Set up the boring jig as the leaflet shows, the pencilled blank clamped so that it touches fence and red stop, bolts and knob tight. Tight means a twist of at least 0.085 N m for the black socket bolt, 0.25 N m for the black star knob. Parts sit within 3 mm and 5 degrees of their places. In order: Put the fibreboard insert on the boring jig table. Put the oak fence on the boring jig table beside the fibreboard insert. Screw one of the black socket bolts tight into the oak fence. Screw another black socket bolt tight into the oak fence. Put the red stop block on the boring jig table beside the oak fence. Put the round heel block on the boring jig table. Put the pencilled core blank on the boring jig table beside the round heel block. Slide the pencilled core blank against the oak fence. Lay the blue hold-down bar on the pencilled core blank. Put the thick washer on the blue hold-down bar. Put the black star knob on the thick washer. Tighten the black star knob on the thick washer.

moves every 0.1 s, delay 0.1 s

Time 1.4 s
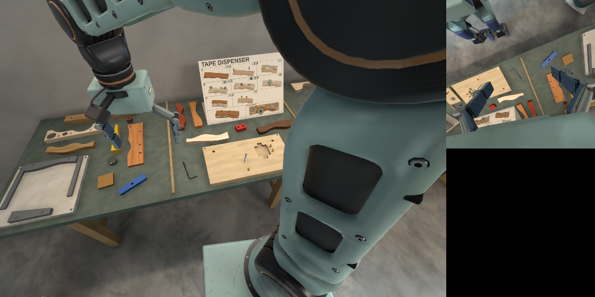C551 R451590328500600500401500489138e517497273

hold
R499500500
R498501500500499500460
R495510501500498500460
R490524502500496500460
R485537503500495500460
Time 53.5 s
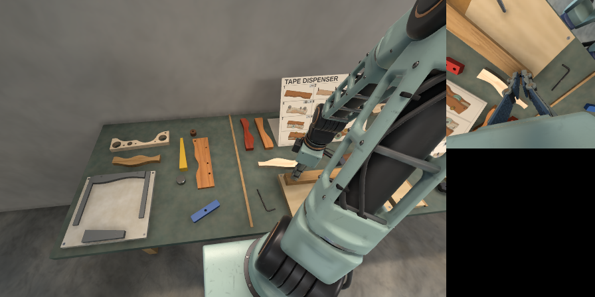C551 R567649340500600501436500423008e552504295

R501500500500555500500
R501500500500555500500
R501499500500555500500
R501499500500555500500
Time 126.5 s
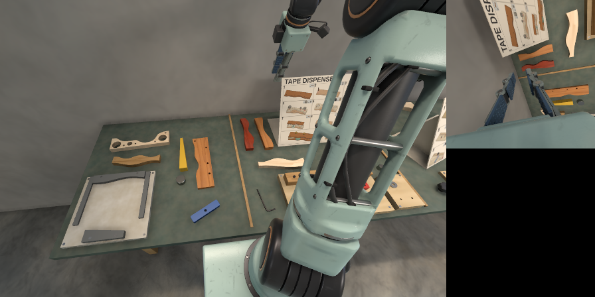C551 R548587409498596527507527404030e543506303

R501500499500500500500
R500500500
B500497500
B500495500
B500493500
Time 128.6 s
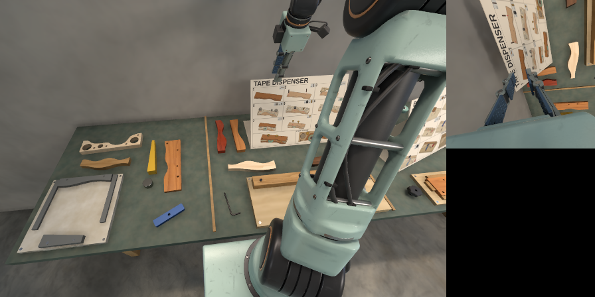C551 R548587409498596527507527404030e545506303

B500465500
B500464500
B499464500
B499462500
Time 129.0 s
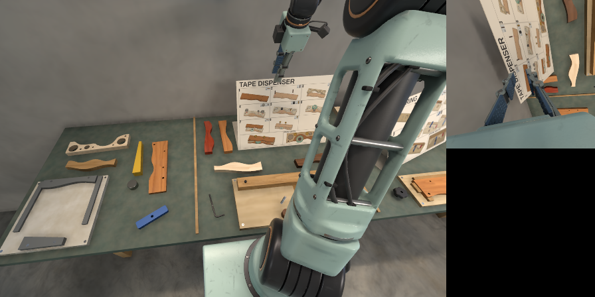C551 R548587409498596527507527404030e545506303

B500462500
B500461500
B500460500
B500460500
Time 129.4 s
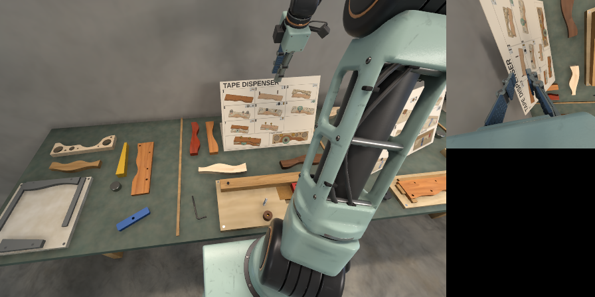C551 R548587409498596527507527404030e545506303

B500460500
B500459500
B500459500
B500460500
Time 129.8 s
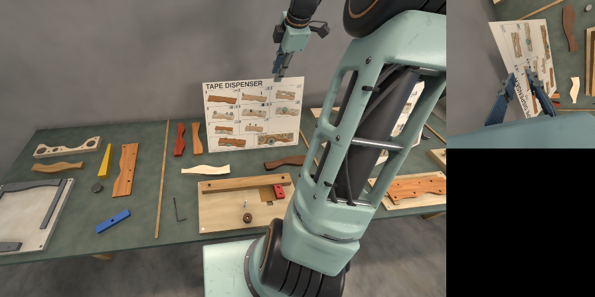C551 R548586409498596527507527404030e545506303

B500460500
B500459500
B500460500
B500460499
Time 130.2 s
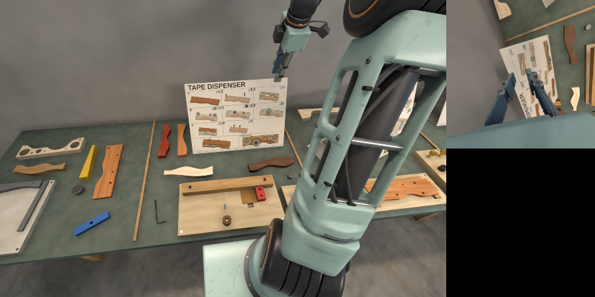C551 R548587409498596527507527404030e545506303

B500460499
B500461500
B500461501
B499462500
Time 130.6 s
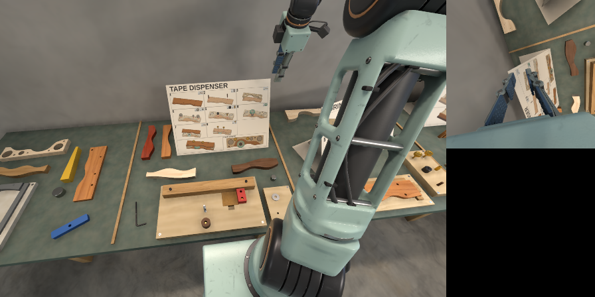C551 R548587409498596527507527404030e545506303

B499463500
B500464500
B500465500
B500465500
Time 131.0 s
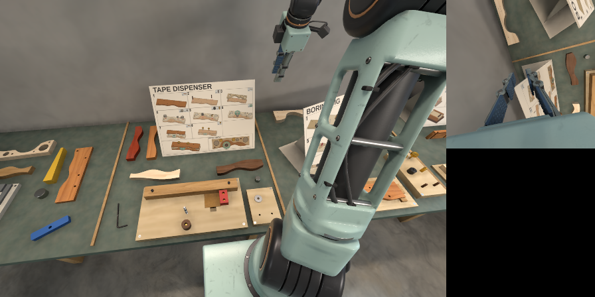C551 R548586409498596527507528404030e545506303

B500467500
B500468500
B500470500
B500471500
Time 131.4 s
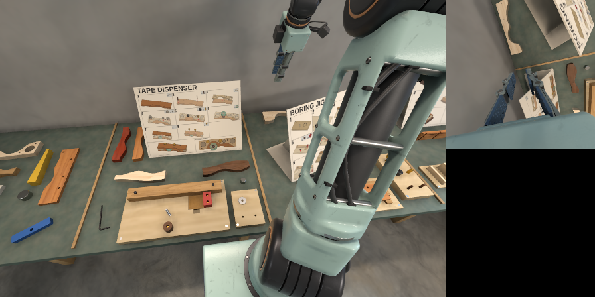C551 R548587409498596527507527404030e545506303

B500472500
B500474500
B500475500
B500477500
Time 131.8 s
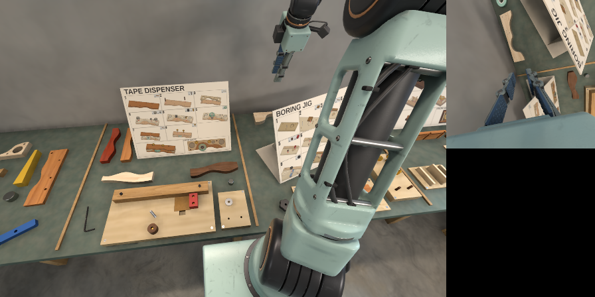C551 R548587409498596527507527404030e544506303

B500478500
B500481500
B500483500
B500484500
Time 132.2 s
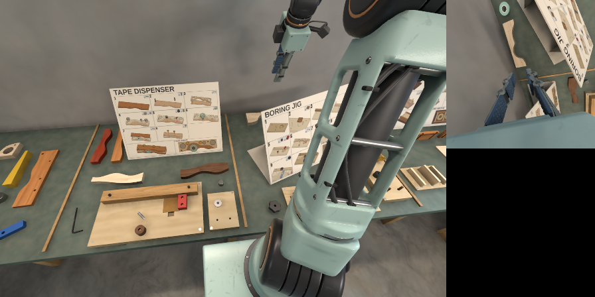C551 R548587409498596527507527404030e544506303

B500486500
B500488500
B500490500
B500492500
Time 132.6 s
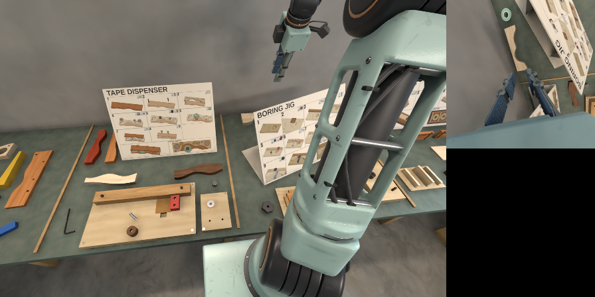C551 R548587409498596527507527404030e543506303

B500494500
B500496500
hold
hold
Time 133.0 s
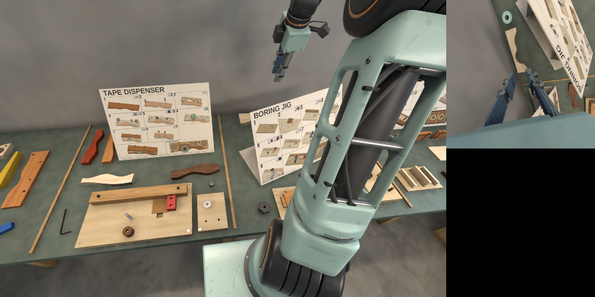C551 R548587409498596527507527404030e543506303

hold
R500505503500500500496
R500512506
R499523512499500500500
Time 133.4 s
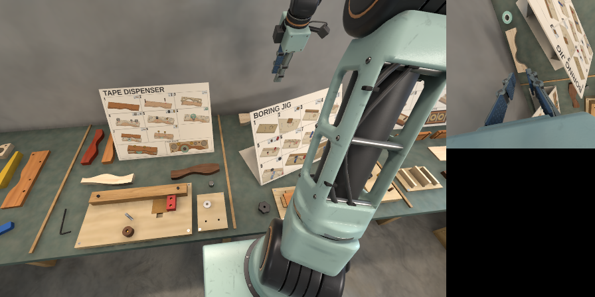C551 R548588410498596527507527404027e543507304

R498532517
R498540521499500500500
R497544523
R497547524499500500500
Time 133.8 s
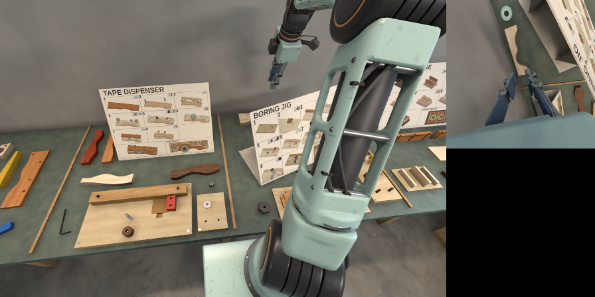C551 R547603417498597525507525404026e545515316

R497546525
R497547525499500499500
R498546524
R497545523500500500500
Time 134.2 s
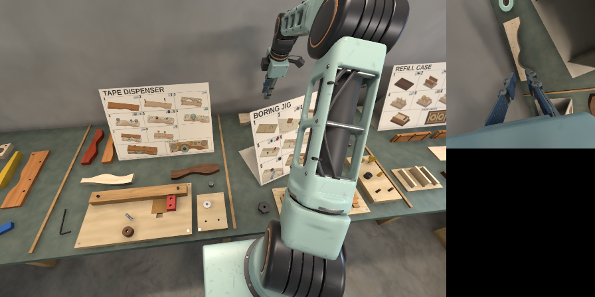C551 R546623428498597523507523403026e546528330

R498542522
R498539519500500500500
R498535515
R499529511
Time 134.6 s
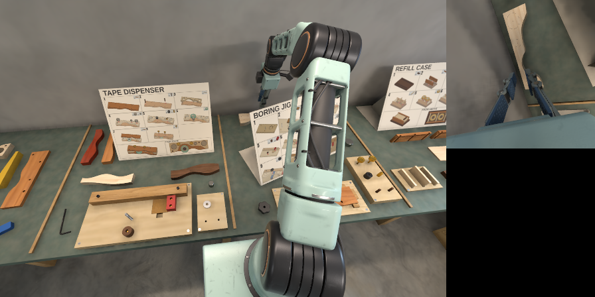C551 R545641436498598522507522403026e545542340

R500523509
R500515506
R499510503
hold
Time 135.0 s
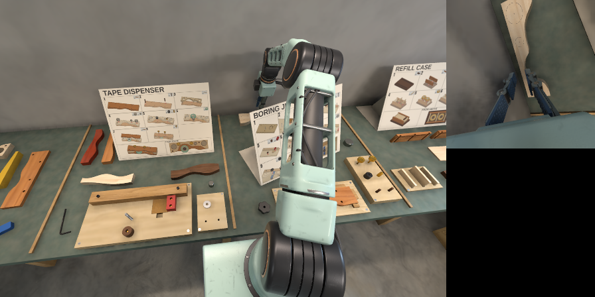C551 R545650440498598522507522403026e545548343

R500501500
hold
hold
R500504500
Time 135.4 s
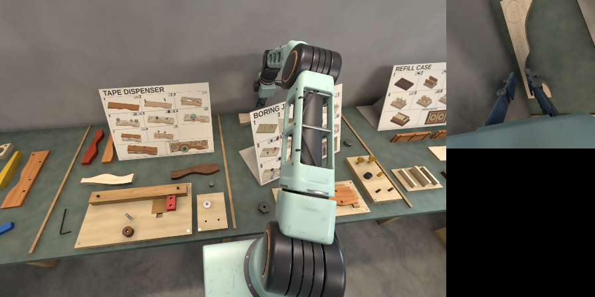C551 R545651440498597522507522403026e545548343

R500508499
R501513499
R502515499
R501515499
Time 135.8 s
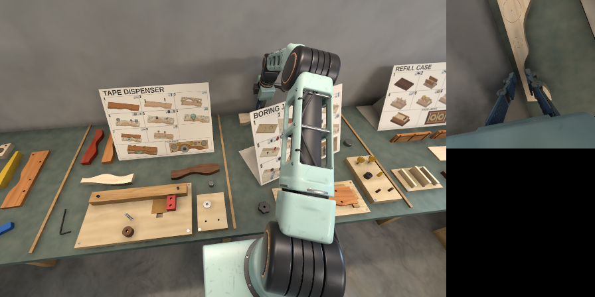C551 R545656439498597522507522403026e546551344

R500513500
R499509500
R500505500
R500502500
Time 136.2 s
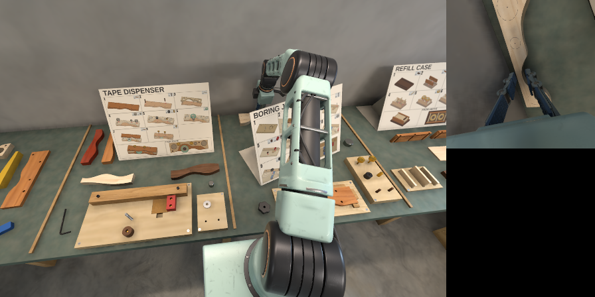C551 R545660439498597522507522403026e546553345

hold
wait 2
R500500500500500500474
hold
hold
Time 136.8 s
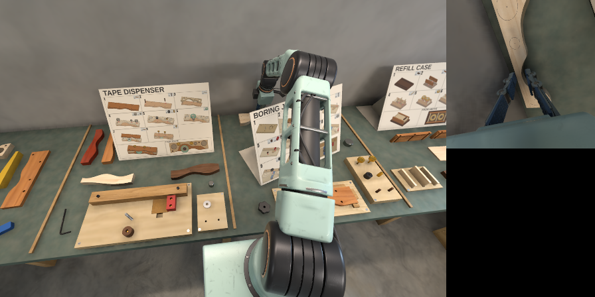C551 R545660439498597522507522403023e546553345

hold
R500500500
hold
R500499500
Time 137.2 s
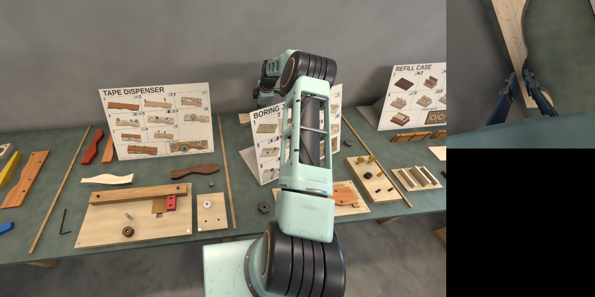C551 R545660439498598522507522403017e546553345

R500496500
R500490500
R500484500
R499477498
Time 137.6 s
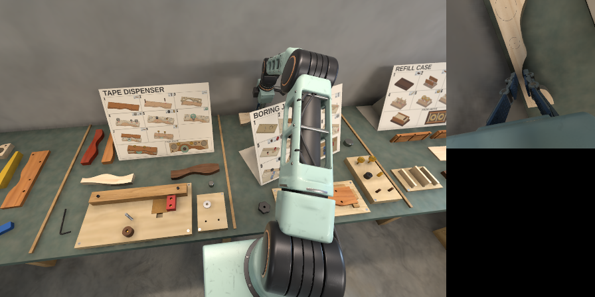C551 R545656439498597522507522403016e546551344

R496470494499499499500
R493465490498499499500
R491466487497500500500
R492473487497500500500
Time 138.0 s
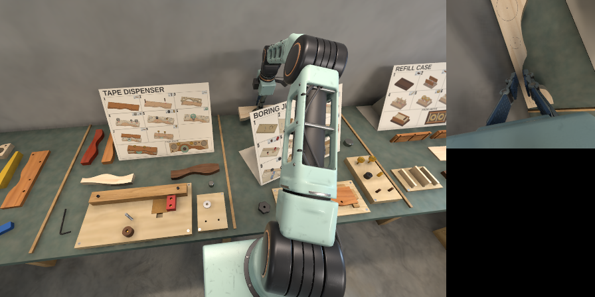C551 R543643435498598520508520402016e544541339

R495481491
R497490495
R499496498499500500500
hold
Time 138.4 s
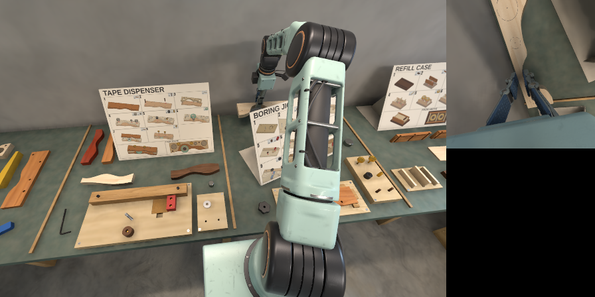C551 R541638433498598519508519402016e543538337

hold
hold
R497495496
R493491491499500499500
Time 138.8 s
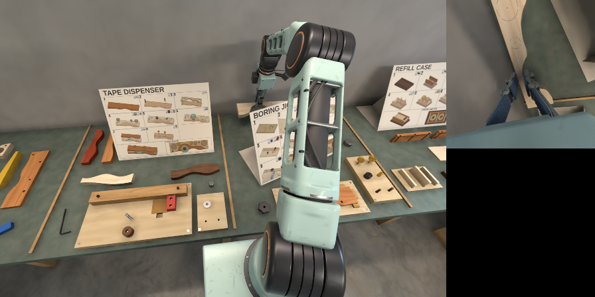C551 R541637432498598518508518402016e543537337

R487483482497500499500
R482478474496501499500
R477472468495501499500
R474469463494500498500
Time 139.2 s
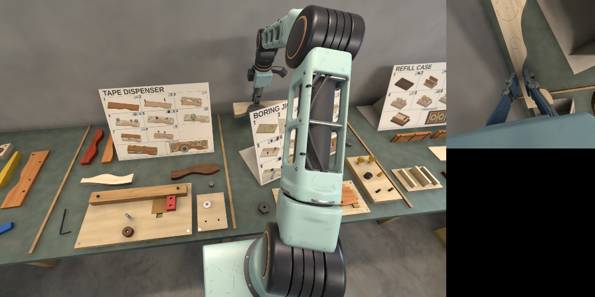C551 R533628422500599514507514401016e539527330

R470470462495500498500
R467473462495500499500
R463478465
R458483467
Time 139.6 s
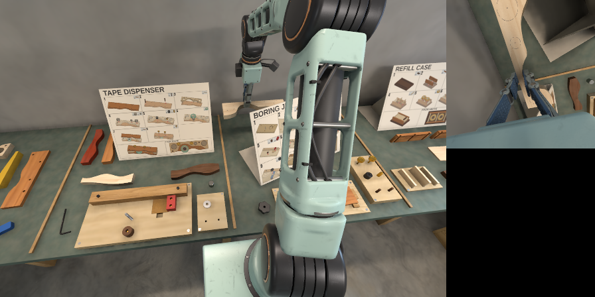C551 R519617406502600509508508401016e532516319

R453489471501500500500
R450495473503500501500
R449500474503499501500
R451504474503499501500
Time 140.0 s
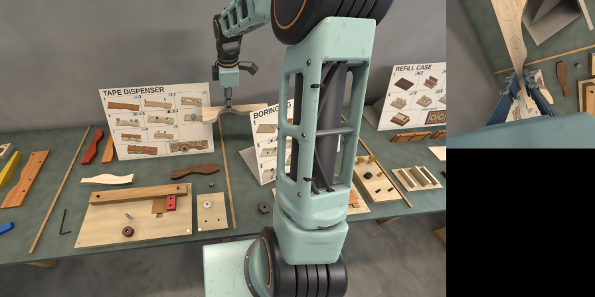C551 R498614394501599512508512401016e525509309

R452507473502500501500
R453508469501500501500
R455508467
R456508466
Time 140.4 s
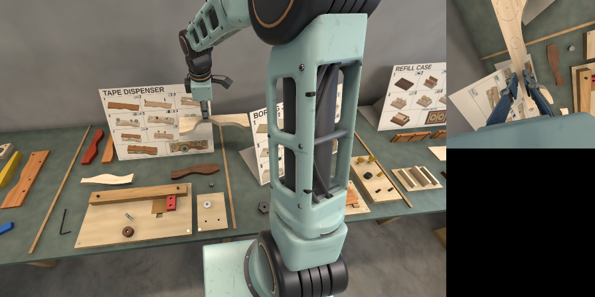C551 R478618381500599515508515401016e518507304

R456509465
R458509465
R459510464499500500500
R458510463498500500500
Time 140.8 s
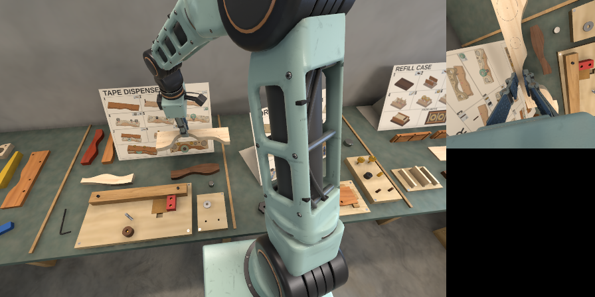C551 R459622365500599514508514401016e511506301

R459510462497500499500
R459510461
R461510463498500500500
R461510462498500500500
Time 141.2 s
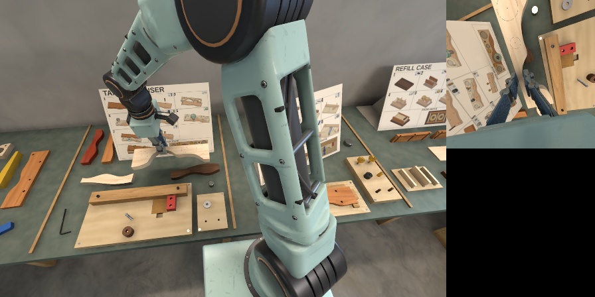C551 R442627349501599511507511401016e502509299

R461510463497500500500
R460510462
R462510463498500500500
R463510464498500500500
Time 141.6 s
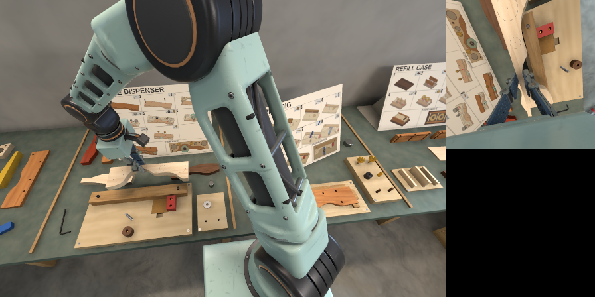C551 R425631332502600508507508401016e492513298

R463510465497500500500
R465509466
R468508469498500500500
R474508475
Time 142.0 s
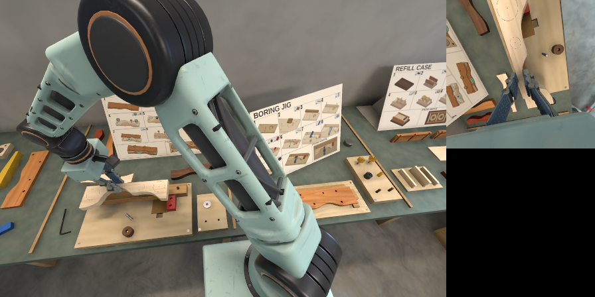C551 R410635318503600505507505400016e481519297

R484508485
R494508494
R499505499
R500501500499500500500
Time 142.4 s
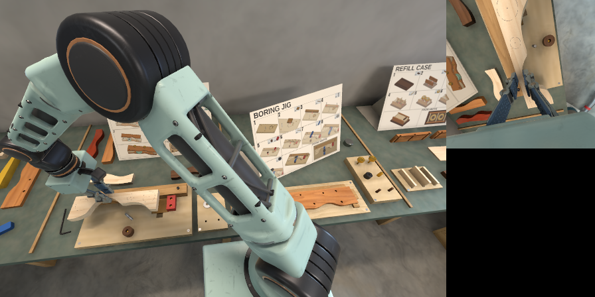C551 R406639313502600504507504400016e477521296

R500499500
hold
hold
R502500499
R503501497500499500500
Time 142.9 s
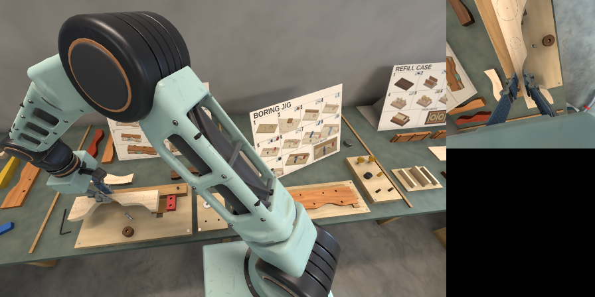C551 R406639313503600504507503400016e477521296

R505501494499499500500
R506503491
R505509493499499500500
R502514496
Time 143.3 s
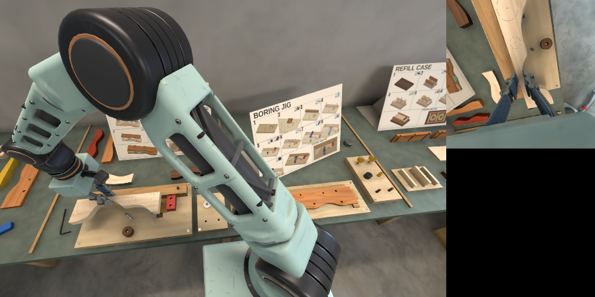C551 R408640311502600503508503400016e478521296

R501517498
R500518499
R500518500
R500517500
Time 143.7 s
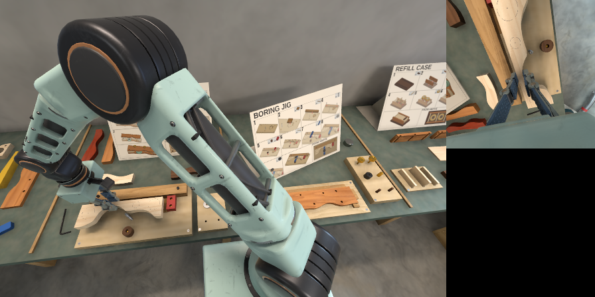C551 R408648310502600502509502400016e475524297

R500514500
R500511500
R500507500
R500503500
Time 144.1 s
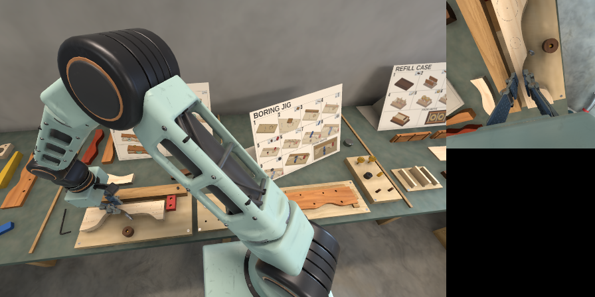C551 R408654310502600502509502400016e473526298

hold
hold
R500502500500500500510
R500502500500500500505
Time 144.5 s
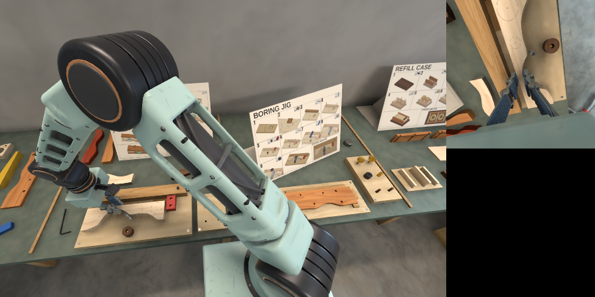C551 R408654310502600502509502400018e472527298

hold
hold
R500497501
R500491500
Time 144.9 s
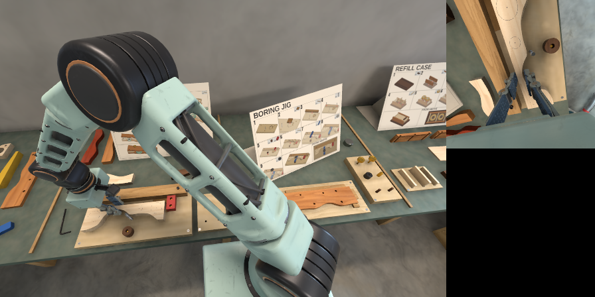C551 R408654310502600502509502400021e473526298

R500486500
R501486500
R501490501500500500540
R501495503500500500540
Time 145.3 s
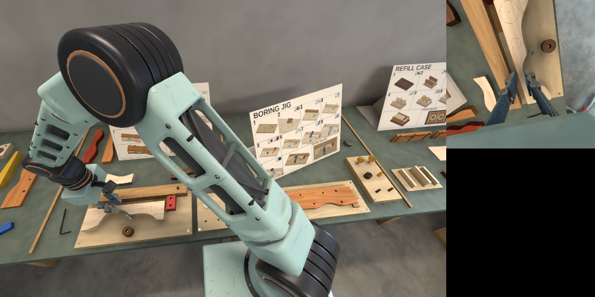C551 R408649310502600502509502400021e475524297

R502498507499499500540
R503500510499499501540
R504500513498499501540
R504500513498499501540
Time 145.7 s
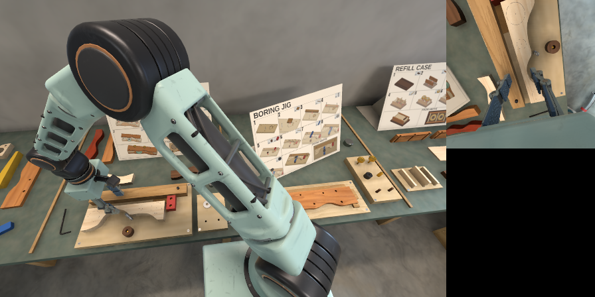C551 R410648314501600501510501401066e477524300

R503500511499499501530
R502500508500499501500
R502500505
R501500502
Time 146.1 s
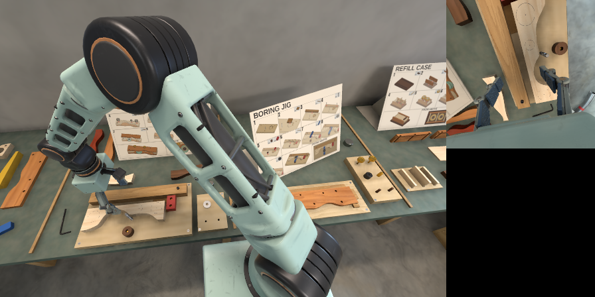C551 R411648318500600500511500401096e478524302

hold
hold
R500503500
R499507500499500500500
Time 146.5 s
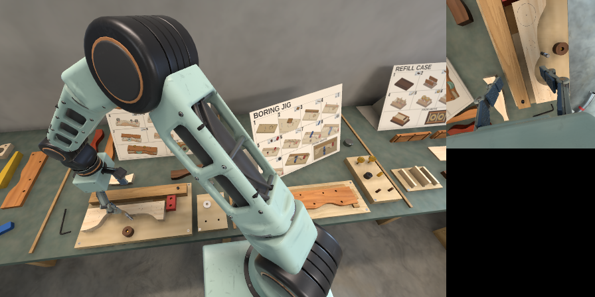C551 R411649318500600500511500401096e478524302

R499515500
R500520501
R501516503
R502507506
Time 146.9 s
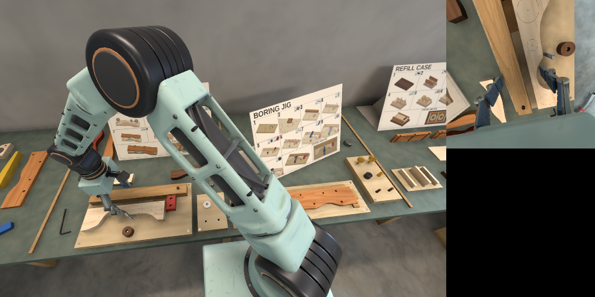C551 R411655318500600499511499401096e476528304

R501501509
R500500511
R499500510
R500500508
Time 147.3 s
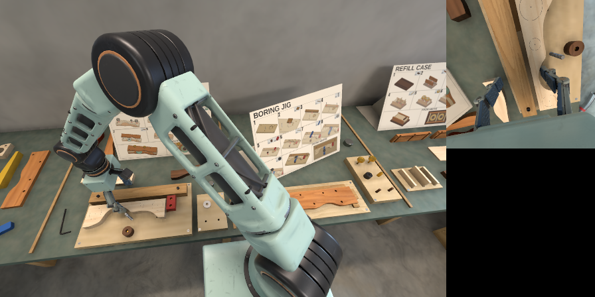C551 R411656322500600499511499401096e476529306

R501500506
R502501504
R503501502
R504500501
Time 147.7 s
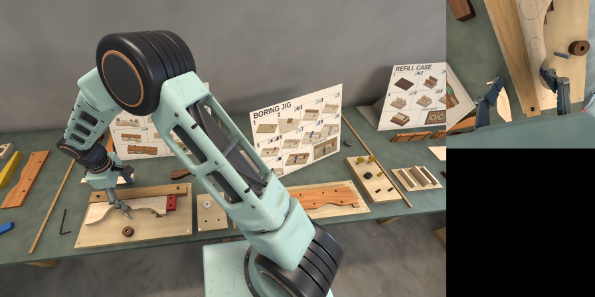C551 R411656324500600499511499401096e477529307

R505500501
R505500501
R505500502
R504500502
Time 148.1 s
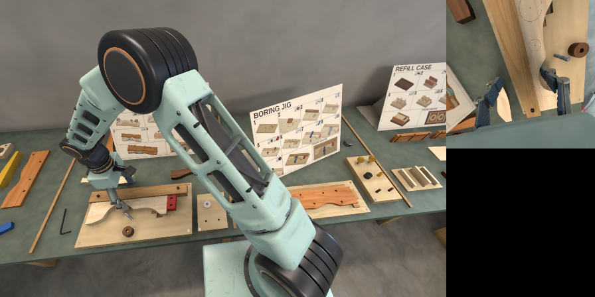C551 R412656324499600499511499401097e478528307

R504500502
hold
hold
R501500501
R500499499
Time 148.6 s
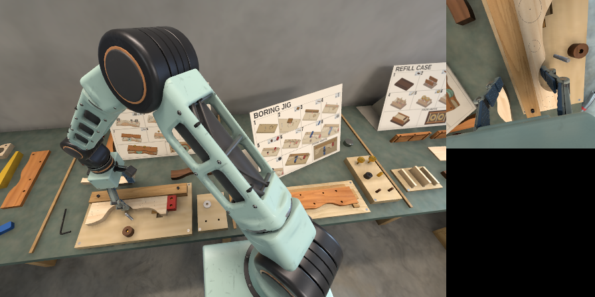C551 R413656324499600499510499401097e478528307

R499498497
R498490497
R498483497
R499483498
